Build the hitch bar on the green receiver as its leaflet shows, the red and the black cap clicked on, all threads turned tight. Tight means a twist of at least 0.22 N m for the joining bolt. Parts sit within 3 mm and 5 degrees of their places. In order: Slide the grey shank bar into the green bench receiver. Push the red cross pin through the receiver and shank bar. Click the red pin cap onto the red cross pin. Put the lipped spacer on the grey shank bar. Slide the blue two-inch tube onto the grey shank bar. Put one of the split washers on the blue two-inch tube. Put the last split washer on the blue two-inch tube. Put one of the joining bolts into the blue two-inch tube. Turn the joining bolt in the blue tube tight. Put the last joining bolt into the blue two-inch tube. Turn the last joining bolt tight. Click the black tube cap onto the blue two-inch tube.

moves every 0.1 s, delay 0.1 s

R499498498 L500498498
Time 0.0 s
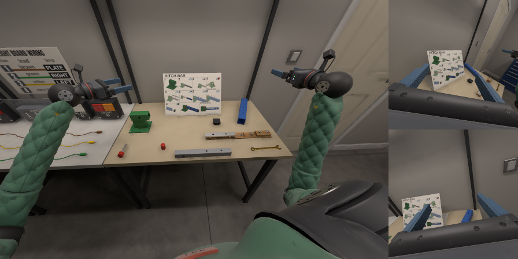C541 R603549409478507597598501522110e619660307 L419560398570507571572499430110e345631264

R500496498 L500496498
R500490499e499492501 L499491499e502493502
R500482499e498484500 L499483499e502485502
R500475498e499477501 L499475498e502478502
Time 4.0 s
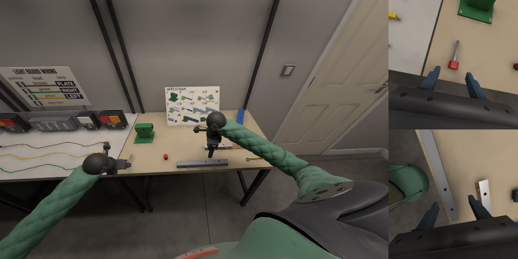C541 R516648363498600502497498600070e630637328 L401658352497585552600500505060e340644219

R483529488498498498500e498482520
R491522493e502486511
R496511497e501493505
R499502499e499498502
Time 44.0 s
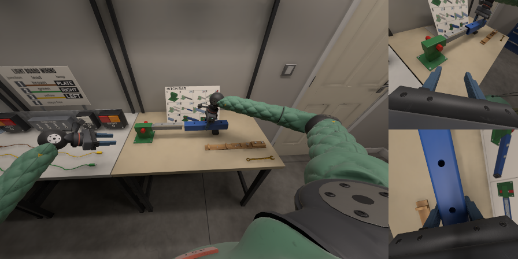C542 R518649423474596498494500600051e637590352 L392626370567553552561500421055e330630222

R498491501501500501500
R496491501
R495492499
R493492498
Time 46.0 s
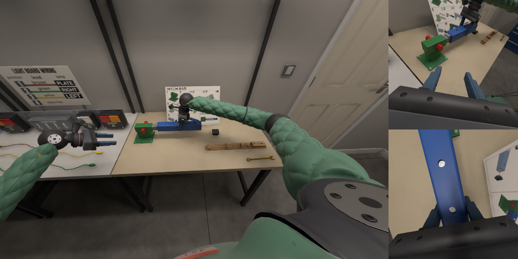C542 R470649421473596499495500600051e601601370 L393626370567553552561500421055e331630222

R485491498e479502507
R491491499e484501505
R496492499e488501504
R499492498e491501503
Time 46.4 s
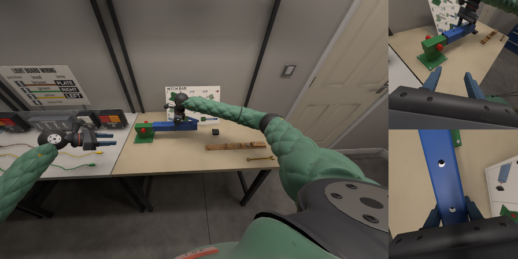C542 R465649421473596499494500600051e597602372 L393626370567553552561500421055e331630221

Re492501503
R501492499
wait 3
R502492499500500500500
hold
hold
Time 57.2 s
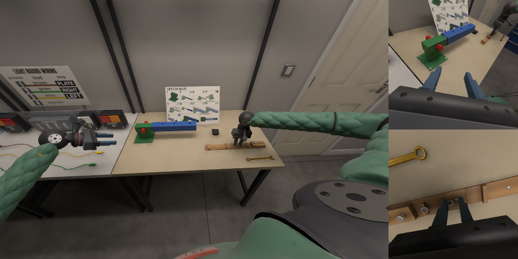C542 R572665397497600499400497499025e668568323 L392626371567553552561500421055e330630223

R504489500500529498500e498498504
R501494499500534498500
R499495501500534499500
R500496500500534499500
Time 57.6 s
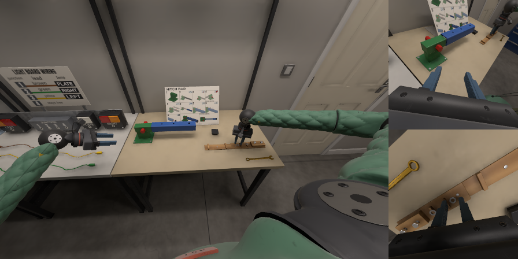C541 R572662398498600500408498540027e668567324 L392626371567553552561500421055e329631223

R501495500500534499500
R501494499500534500500
R501494499500534500500
R501495499500534499500
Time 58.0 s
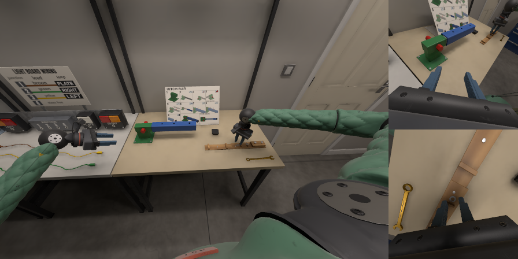C541 R573661398499600500440499580027e668566323 L392626371567553552561500421055e330631223

R500495499500533499500
R500496500500530500500
R500497500500525500500
R501502499500516500500
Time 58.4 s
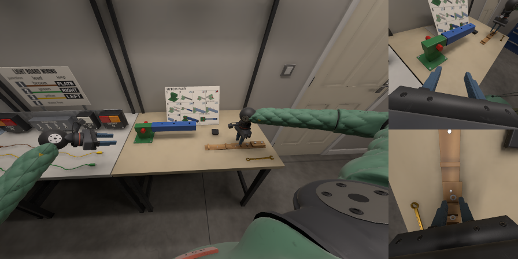C541 R573660398500600500482500598027e668566323 L392626371567553552561500421055e330631223

R500505499500509500500
R500504499500504500500
hold
hold
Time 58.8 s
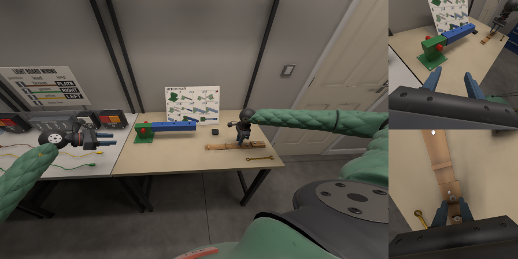C541 R574662398500600500495500600027e668567323 L392626371567553552561500421055e330631223

hold
R500502498
R500507498
R500510499
R500511499
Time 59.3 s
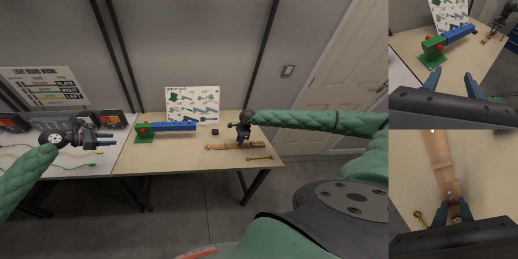C541 R574664398500600500495500600027e668568324 L392626371567553552561500421055e330631223

R500510498
R499506498
R499501499
R499499499500500500473
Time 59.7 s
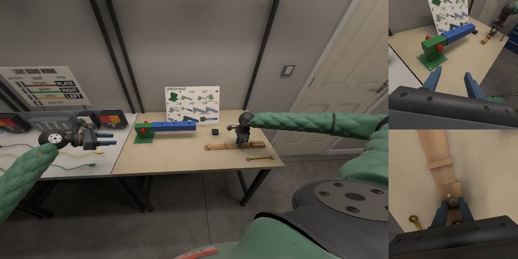C541 R574668398500600500495500600027e667569324 L392626371567553552561500421055e330631223

hold
hold
hold
hold
hold
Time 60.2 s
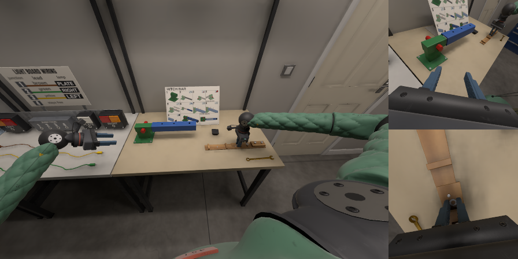C541 R574668398500600500495500600016e667569324 L392626371567553552561500421055e330631223

R499490499
R498478499
R493466500501500500500
R485459502503500500500
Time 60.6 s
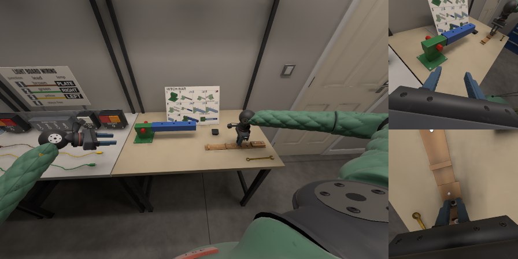C541 R573660398500600500495500600016e668567323 L392626371567553552561500421055e330631223

R468455507509500502500e494497511
R452456511516500505500e489503516
R441461515523500507500e485510520
R436469515525500507500
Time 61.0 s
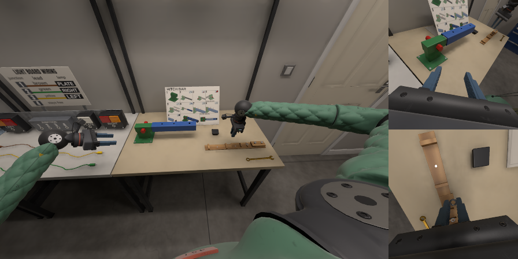C541 R554643403494597522496478597016e665567328 L392626371567553552561500421055e330631223

R434472515521500506500
R433476513514500505500
R432479512508499503500
R431481511e445526551
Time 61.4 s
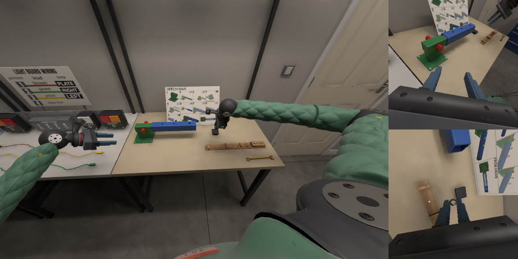C541 R526633410487589543498456590016e652577343 L392626371567553552561500421055e330631223

R432483510e441522550
R432485510e438521547
R432487510500500500500e433519544
R432489509497500499500e430516541
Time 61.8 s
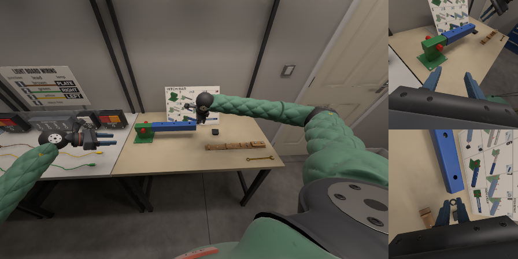C542 R497627414488589543497457590016e627585363 L392626371567553552561500421055e330630223

R432492508490500498500e423510540
R432495506483500496500e416509537
R432499505478500494500e411507533
R434502504476500493500
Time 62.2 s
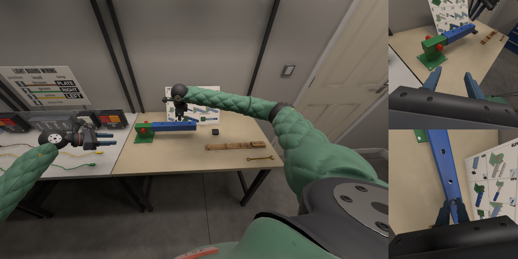C542 R468626418493597522496478597016e594588378 L392626371567553552561500421055e331630223

R439509505480500494500
R449514505488500497500
R466519503494500499500
R484520501
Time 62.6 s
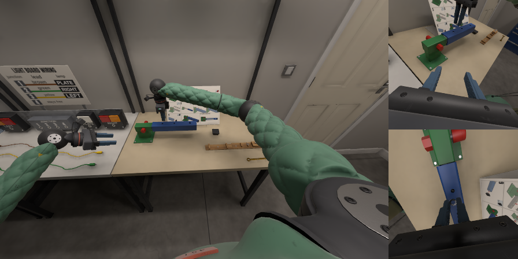C542 R446631420500600499495501600016e568591383 L393626370567552552561500421055e331630222

R497514501
hold
hold
hold
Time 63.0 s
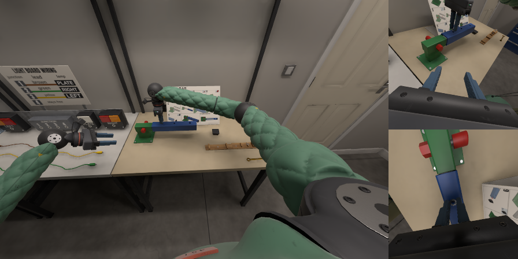C542 R445635420499600500495500600016e566592383 L393625371567553552561500421055e331630222

hold
R501499499
R502499499
R503499499
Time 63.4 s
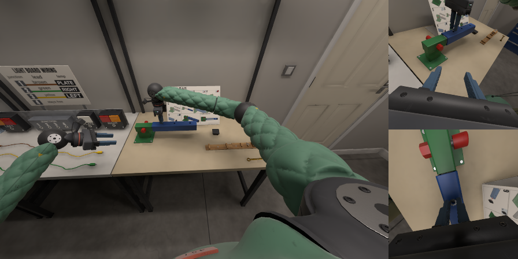C542 R445636420499600500495500600016e566592382 L393626371567552552561500421055e331630222

R503499499
hold
hold
R502501500500499500500
R503504500
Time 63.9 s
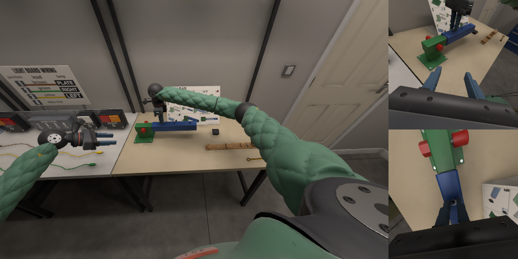C542 R445636420499600500495500600016e566593382 L393625371567552552561500421055e331630222

R503505500
R502504499
R501502499
R501501499
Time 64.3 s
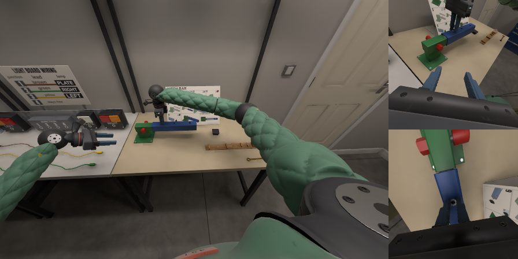C542 R446638420500600500494500600016e567594382 L393626371567552552561500421055e331630222

hold
hold
R501499499500500501511
hold
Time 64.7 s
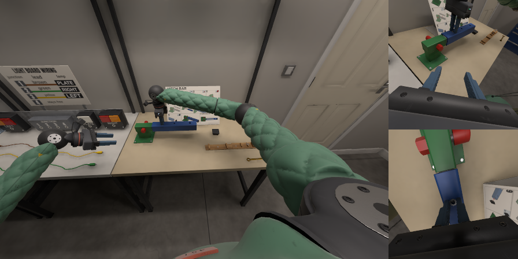C542 R446639420499600500494500600016e567594382 L393626371567552552561500421055e331630222

hold
hold
R502497500
R504486499
R509473498501499499500
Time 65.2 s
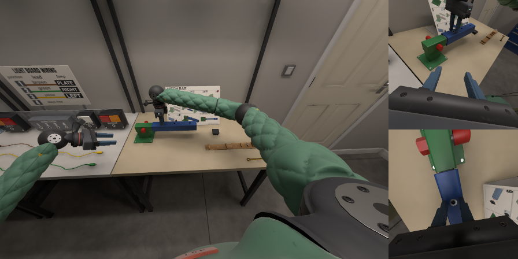C542 R446638420499600500494500600027e568593382 L393626371567552552561500421055e331630222

R526466497504497500500
R544469495509494501500
R557479495515488502500
R562488495520483502500
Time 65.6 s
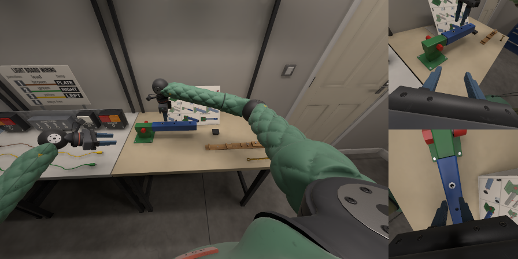C542 R459626419498599510487490599027e586586381 L393625370567552552561500421055e331630222

R565495495522480500500
R565498495522479498500
R563502493517479496500
R564505492511479493500
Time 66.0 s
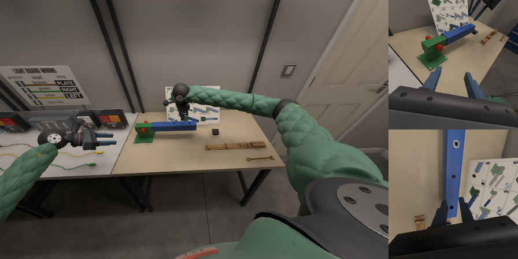C542 R485624417491592539459461582027e618582369 L392625371567553552561500421055e330630223

R564508491506480491500
R565509490504480491500
R563510489502480490500
R565511489502480489500
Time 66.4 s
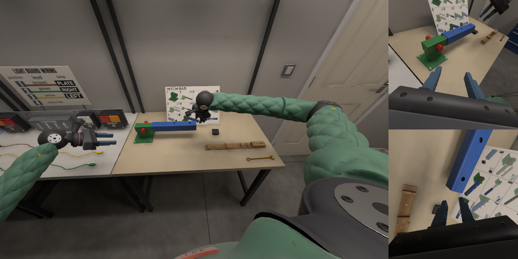C542 R513628413489589545432461562027e643575352 L392625371567553552561500421055e330630223

R563512489502480490500
R562513490501481490500
R563516488497480489500
R562518487493480489500
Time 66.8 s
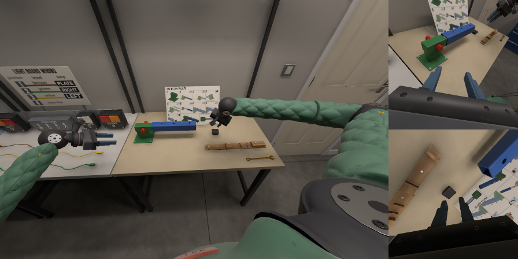C541 R540634409490590543412472537027e662567333 L392625371567553552561500421055e330630223

R563520486487479489500
R561521485481479488500
R561523485479480489500
R558526485480482492500
